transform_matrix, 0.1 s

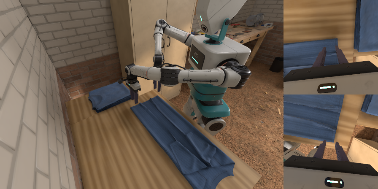R 364 -107 113, 0 0 -100, 53 -85 0, 40. L 550 20 114, 0 0 -100, 53 -85 0, 41. Base. Camera 488 737 743, 1 -78 -63, -100 3 -5
right matrix: 0.847 0.531 -0.001 0.364 0.531 -0.847 -0.002 -0.107 -0.002 0.001 -1.000 0.113; gripper: 0.040
left matrix: 0.846 0.533 -0.002 0.550 0.533 -0.846 0.004 0.020 0.000 -0.004 -1.000 0.114; gripper: 0.041
base: 0.000 0.000 0.000

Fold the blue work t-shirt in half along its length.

right matrix: 0.855 0.519 -0.001 0.363 0.519 -0.855 -0.002 -0.103 -0.002 0.002 -1.000 0.086
left matrix: 0.858 0.514 0.001 0.553 0.514 -0.858 0.002 0.015 0.002 -0.001 -1.000 0.086
